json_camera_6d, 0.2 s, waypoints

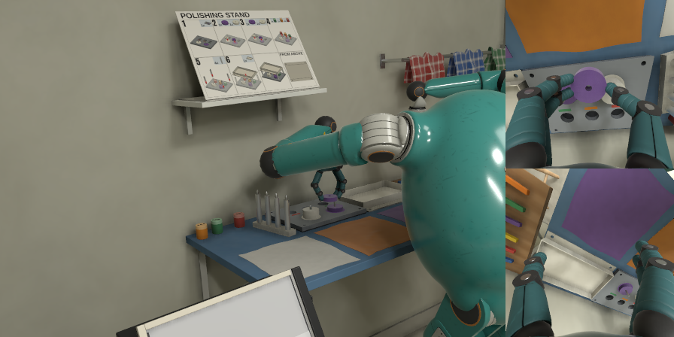R 587 -39 1758, 7 98 21, -39 22 -89, 126, tips 0 -75 146, 12 74 147, -12 74 147. L 260 90 1680, 8 98 20, -92 15 -37, 44, tips 0 31 145, 12 -30 146, -12 -31 146. Base. Camera 558, -7 -97 -21
{"right": {"position": [0.587, -0.039, 1.758], "rotation": [0.917, 0.017, -0.399, -0.393, 0.218, -0.893], "gripper": 0.126, "thumb": [0.000, -0.075, 0.146], "index": [0.012, 0.074, 0.147], "middle": [-0.012, 0.074, 0.147]}, "left": {"position": [0.260, 0.090, 1.680], "rotation": [0.388, 0.151, -0.909, -0.918, 0.153, -0.366], "gripper": 0.044, "thumb": [0.000, 0.031, 0.145], "index": [0.012, -0.030, 0.146], "middle": [-0.012, -0.031, 0.146]}, "base": [0.000, 0.000, 0.000]}

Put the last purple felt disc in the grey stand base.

{"right": {"position": [0.586, -0.039, 1.758], "rotation": [0.917, 0.017, -0.399, -0.393, 0.217, -0.893], "gripper": 0.126, "thumb": [0.000, -0.075, 0.146], "index": [0.012, 0.074, 0.147], "middle": [-0.012, 0.074, 0.147]}, "left": {"position": [0.274, 0.083, 1.714], "rotation": [0.349, 0.169, -0.922, -0.934, 0.145, -0.327], "gripper": 0.029, "thumb": [0.000, 0.022, 0.143], "index": [0.012, -0.023, 0.145], "middle": [-0.012, -0.024, 0.145]}, "base": [0.000, 0.000, 0.000]}
